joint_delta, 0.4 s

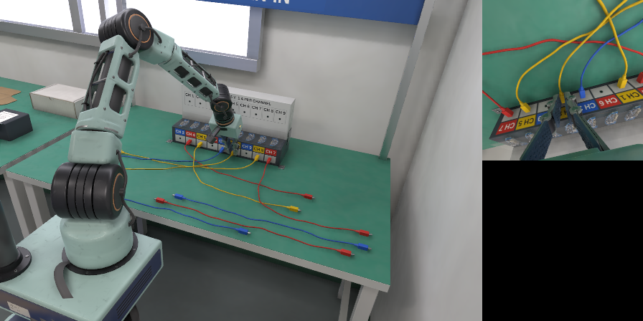R joints -21 45 -36 98 69 26 -58, 686 -49 44, 50 0 -87, 1 100 0, 11. Torso joints 290. Base. Camera -407 -434 674, 82 26 -50, 34 -94 6

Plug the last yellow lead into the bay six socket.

R499498499501499501501517
